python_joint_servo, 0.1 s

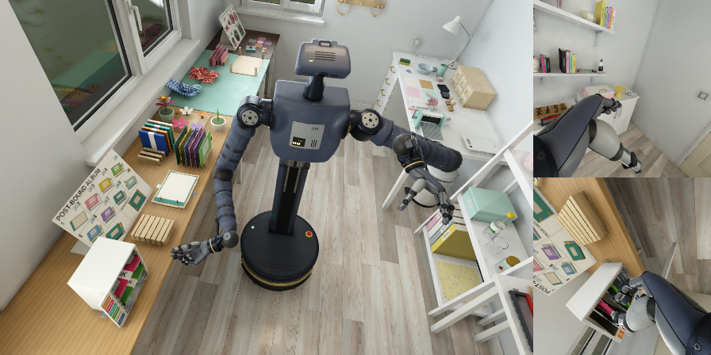R joints 10 21 -22 81 -47 -86 -89, 495 -460 173, 36 -89 28, 4 -29 -96, 20, tips 15 29 125, 24 64 125, 6 64 125, -10 40 66, -22 39 59. L joints 59 73 -29 141 37 -99 123, 495 330 595, 78 -23 -58, -41 -89 -20, 96, tips 15 12 123, 21 -106 124, 4 -106 125, -13 -107 122, -28 -104 102. Torso joints 816. Base. Camera 1045 -129 1263, -68 -1 -74, -9 99 8
right.servo_j([0.167, 0.364, -0.388, 1.419, -0.819, -1.498, -1.548])
right.gripper.move(0.020)
right.move_thumb(0.015, 0.029, 0.125)
right.move_index(0.024, 0.064, 0.125)
right.move_middle(0.006, 0.064, 0.125)
right.move_ring(-0.010, 0.040, 0.066)
right.move_little(-0.022, 0.039, 0.059)
left.servo_j([1.022, 1.268, -0.509, 2.467, 0.647, -1.724, 2.147])
left.gripper.move(0.096)
left.move_thumb(0.015, 0.012, 0.123)
left.move_index(0.021, -0.106, 0.124)
left.move_middle(0.004, -0.106, 0.125)
left.move_ring(-0.013, -0.107, 0.122)
left.move_little(-0.028, -0.104, 0.102)
torso.move(0.816)
base.move(0.000, 0.000, 0.000)

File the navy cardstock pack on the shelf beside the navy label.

right.servo_j([0.167, 0.364, -0.388, 1.420, -0.819, -1.498, -1.548])
right.move_middle(0.006, 0.065, 0.126)
base.move(-0.059, 0.000, 0.007)
